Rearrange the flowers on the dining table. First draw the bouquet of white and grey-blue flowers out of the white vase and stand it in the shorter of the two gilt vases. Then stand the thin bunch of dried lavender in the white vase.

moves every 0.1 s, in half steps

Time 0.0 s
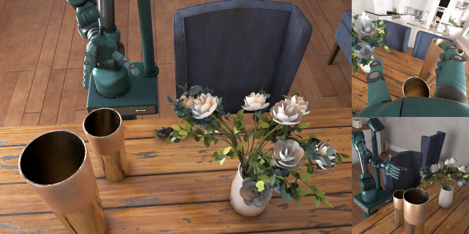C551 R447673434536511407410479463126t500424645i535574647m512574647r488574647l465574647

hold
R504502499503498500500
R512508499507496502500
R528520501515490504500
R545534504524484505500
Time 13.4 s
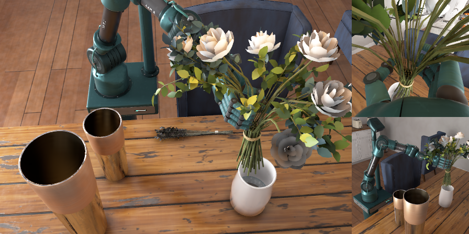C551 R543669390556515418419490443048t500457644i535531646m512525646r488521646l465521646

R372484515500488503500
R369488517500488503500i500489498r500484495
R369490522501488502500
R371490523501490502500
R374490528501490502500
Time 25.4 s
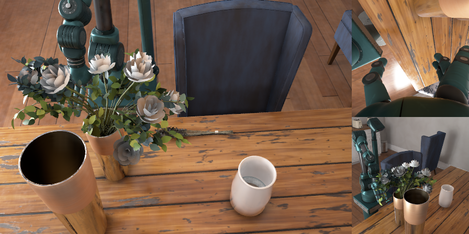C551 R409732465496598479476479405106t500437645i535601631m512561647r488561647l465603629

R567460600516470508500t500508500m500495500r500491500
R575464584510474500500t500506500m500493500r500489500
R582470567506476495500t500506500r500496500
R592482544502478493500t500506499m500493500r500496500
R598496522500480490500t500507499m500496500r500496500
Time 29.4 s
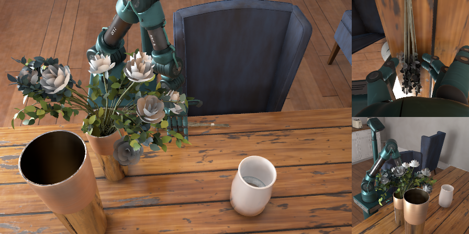C551 R498789478511599500496500400053t500463645i535601631m512535646r488535647l465602629

Ri500502498l500501500
Ri500503497
Rt500502500i500502498m500498500r500498500
Rt500505500m500495500r500495500
hold
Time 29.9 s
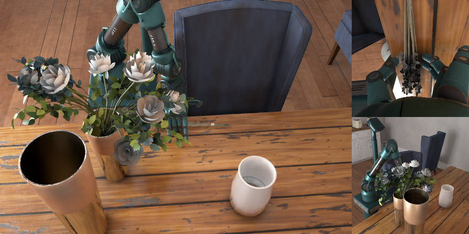C551 R498790479511599500496500400051t500464644i535600632m512534646r488534647l465603629

Rt500505500m500495500r500495500
Rt500505500m500495500r500495500
Rt500505500m500495500r500495500
Rt500505500m500495500r500495500
Rt500505500m500495500r500495500
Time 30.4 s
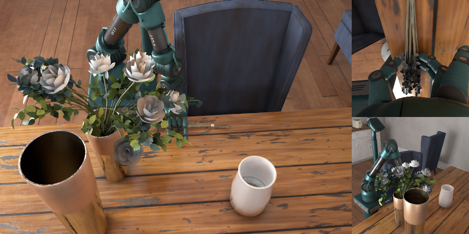C551 R498789479511599500496500400039t500470645i535600632m512526646r488527647l465603629

Rt500505500m500495500r500495500
Rt500505500m500495500r500495500
Rt500501500m500500501r500495500
Rt500503499m500498499r500498499
Rt500507498i500500499m500495498r500496498l500497502
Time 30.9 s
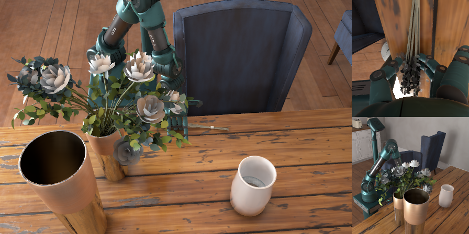C551 R498789479511599500496500400033t500472645i535600632m512524647r488523647l465603629

Rt500510497i500496503m500493498r500494498l500493506
Ri500494505
Ri500495504l500494505
Ri500497502r500494498l500494505
Ri500497502m500493498r500493498l500493505
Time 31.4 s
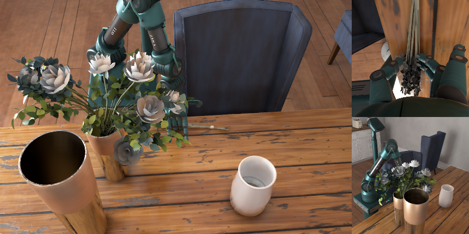C551 R498790479511599500496500400031t500473644i535592638m512523646r488523646l465595636

Rl500494504
Ri500497502
R500494500i500497502l500496503
R500486500l500496503
R502472499
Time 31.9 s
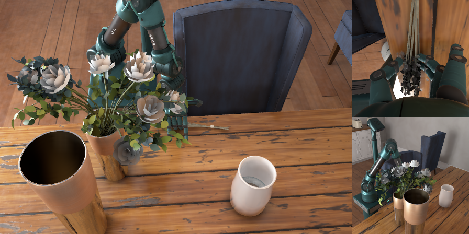C551 R498788479511599500496500400031t500473644i535588641m512523646r488523646l465588641

R502456499l500501499
R506442491496494501500
R513432478492488499500
R526432458484480499500
R538434440476470498500
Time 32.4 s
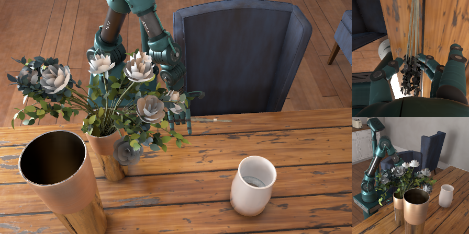C551 R500774474512599495504494400031t500473644i535587641m512523646r488523646l465584643

R549438424467462499500
R557438416463458500500
R562436412460456500500
R562434412460456503500
R561430415458456504500
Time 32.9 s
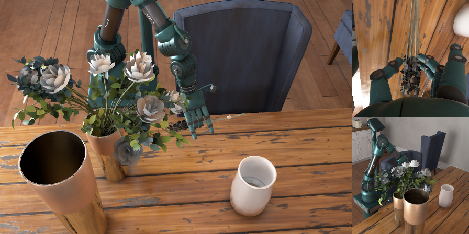C551 R514758453518594470538465414031t500473644i535587641m512523646r488523646l465584643

R561428418459458505500
R561424420458460507500
R560422423457462509500
R561418428456462510500
R556414431457464512500
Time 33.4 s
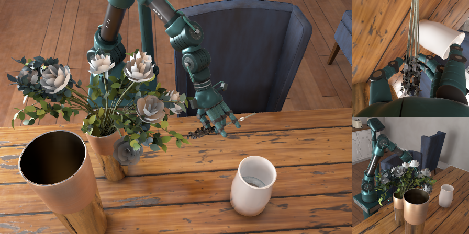C551 R530739433527580447565444449031t500473644i535587641m512523646r488523646l465584643

R556408434455466513500
R551406438455468513500
R550400440455468516500
R546396444453470517500
R545398447454474519500
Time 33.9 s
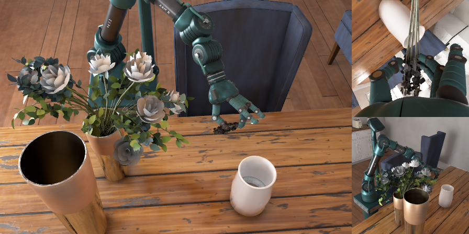C551 R543714417535561429582443492031t500473644i535587641m512523646r488523646l465584643

R542396446453476520500
R543396443451476524500
R540402443449478528500
R539412441448480531500
R538424440448482534500
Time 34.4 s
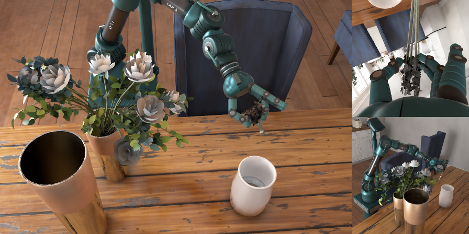C551 R553689403540537416590467529031t500473644i535587641m512523646r488523646l465584643

R533442441448486534500
R528460444454490532500
R520476456465494526500
R513486470476496518500
R508494484484498509500
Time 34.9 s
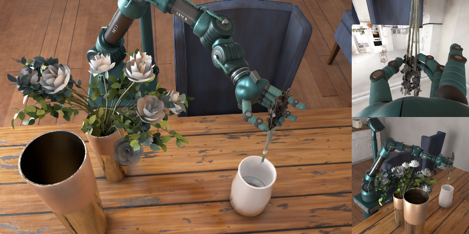C551 R559679391541517410591502542031t500473644i535587641m512523646r488523646l465584643

hold
hold
hold
R500500500
R500502500
R502510499
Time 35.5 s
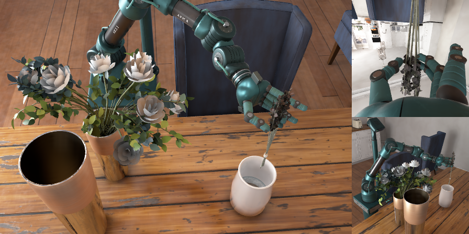C551 R560679390541514410591504542031t500473644i535587641m512523646r488523646l465584643

R502520499501500502500
R503540498
R503558498501500502500
R506580498503500500500
R506590498503500500500
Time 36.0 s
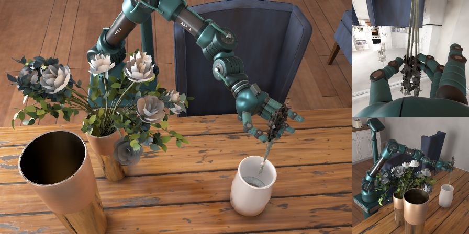C551 R561692390541516410591505542031t500473644i535587641m512523646r488523646l465584643

R506598498504500502500
R508600497504500502500
R509600498504500502500
R506598498504500502500
R506594498
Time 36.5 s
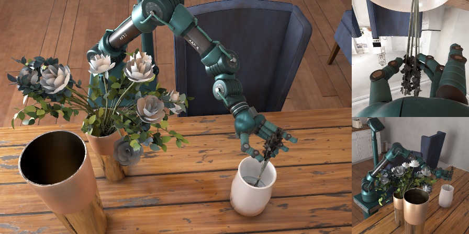C551 R563717389541520411591505542031t500473644i535587641m512523646r488523646l465584643

R506588498503500500500
R504578499
R502566499501500502500
R500546500
R501532502
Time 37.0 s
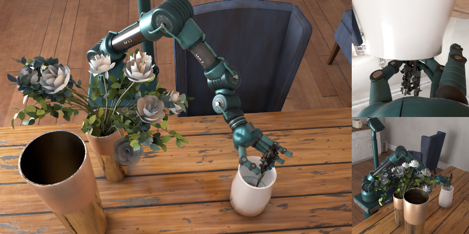C551 R563733389541521411590505542031t500473644i535587641m512523646r488523646l465584643

R501520502
R500514500
hold
hold
R500500500
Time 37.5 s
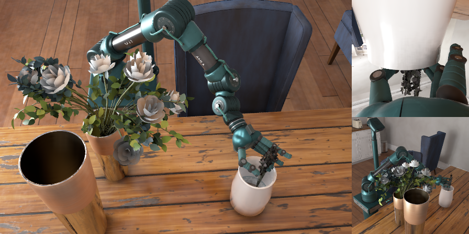C551 R563736389541521411590505542031t500473644i535587641m512523646r488523646l465584643

hold
hold
Rt500504499m500497499r500497499l500502499
Rt500499500m500499500r500499500l500501500
Rm500501500r500501500
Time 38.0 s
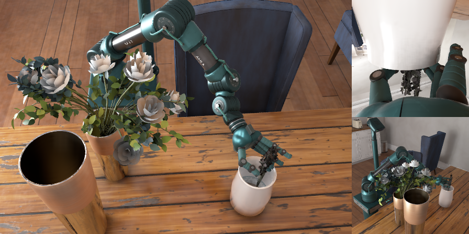C551 R563736389541521411590505542032t500472644i535587641m512523646r488523646l465585643

Rt500499500
Rm500501500r500501500l500499500
Rt500499500i500501499m500502500r500502500l500501500
Rt500497500i500503498m500504500r500504500l500502499
Rt500495500m500505500r500505500l500501500
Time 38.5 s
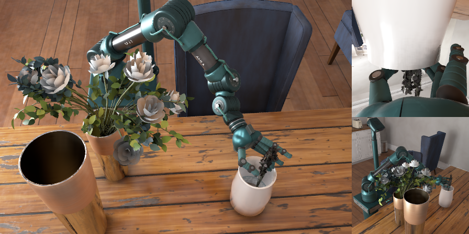C551 R563736389541521411590505542037t500471644i535589640m512526647r488527647l465586642

Rt500496500l500502499
Ri500504497l500505497
Rt500499500i500508494l500511492
Ri500509493l500509494
Ri500509493m500501500r500501500l500506496
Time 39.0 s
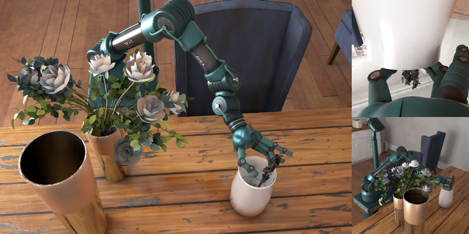C551 R563736389541521411590505542043t500468644i535597634m512529647r488529647l465594637

Ri500506495l500508493
R501500502t500497500m500504500r500504500l500508493
Rt500496500i500502498
R500498503
R498496504t500494500m500505500r500505500
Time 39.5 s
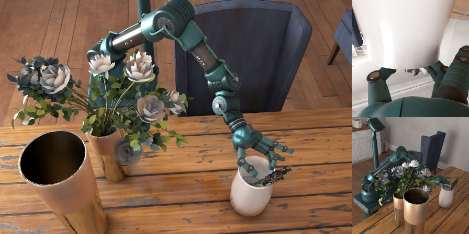C551 R563735389541521411590505542049t500465644i535601631m512533647r488533646l465599632

R498492507t500497500i500502498m500502500r500502500
R499492508t500494500i500503497m500505500r500505500l500504496
R496490511t500497500m500502500r500502500
R493488515t500494500m500505500r500505500
R489484523t500497500m500502500r500502500
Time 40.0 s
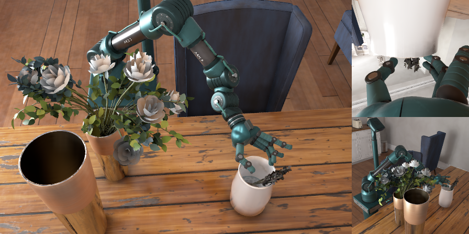C551 R562733392541521411590505542060t500460644i535601631m512538647r488538647l465600632

R487480532t500495500m500505500r500505500
R480476544503500500500t500497500m500502500r500502500
R476472552t500495500m500505500r500505500
R474466559506500501500t500497500m500502500r500502500
R471464559511502504500t500494500m500505500r500505500
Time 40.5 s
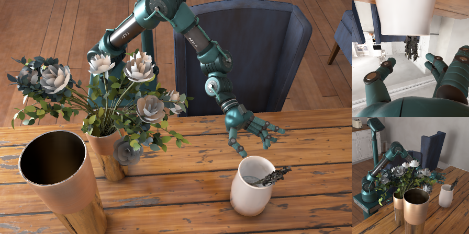C551 R557726404541523412590504543068t500456644i535601631m512542647r488543647l465600632

R470458560519502506500t500497500m500502500r500502500
R471454561528502507500t500495500m500505500r500505500
R472454560532502509500t500497500m500502500r500502500
R476458555530502507500t500495500m500505500r500505500
R482468543525500507500t500492500m500507500r500507500
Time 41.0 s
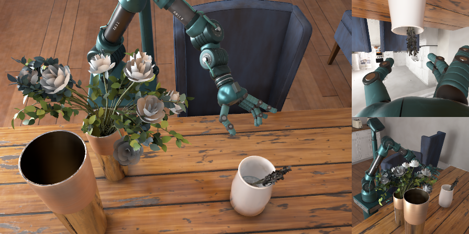C551 R550716419537545419591500542078t500451644i535601631m512548647r488548647l465600632

R489478528516500505500t500489500m500510500r500510500
R493488518511500504500t500487500m500511500r500511500
hold
Rm500505500r500505500
R499500498
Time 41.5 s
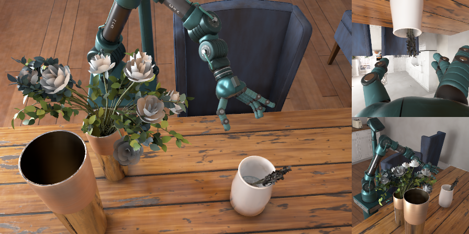C551 R549714422536551422591500542102t500439645i535601631m512560647r488560647l465600632

hold
hold
hold
hold
hold
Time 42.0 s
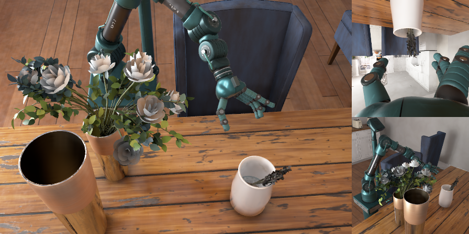C551 R548714422536551422591500542104t500438645i535601631m512560647r488560647l465600632

hold
hold
hold
hold
hold
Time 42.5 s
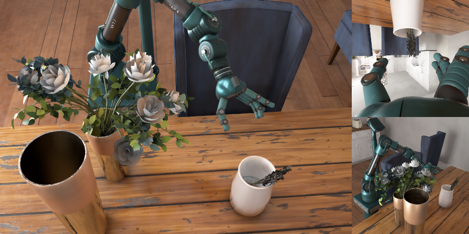C551 R548714422536551422591500542104t500438645i535601631m512560647r488560647l465600632

done
